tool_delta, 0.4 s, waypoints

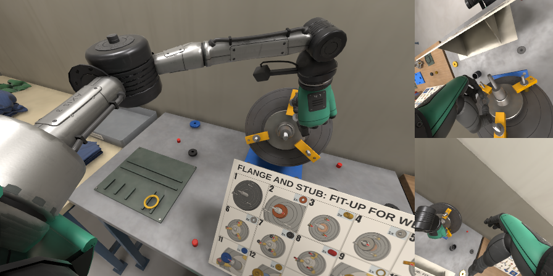R 336 -28 266, 0 100 0, 43 0 90, 96, tips 15 -12 123, 21 106 124, 4 106 125, -13 107 122, -28 104 102. L 243 276 405, 24 66 72, -19 -69 70, 10, tips 18 -29 107, 18 -62 108, 6 -45 63, -10 -42 56, -22 -42 51. Base. Head 26 39. Camera 565, -1 65 76, 100 1 0

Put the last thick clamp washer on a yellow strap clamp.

R501500500 L486389530474482534490t500495497i501507497m500501501r500500500l500500500 B500500500
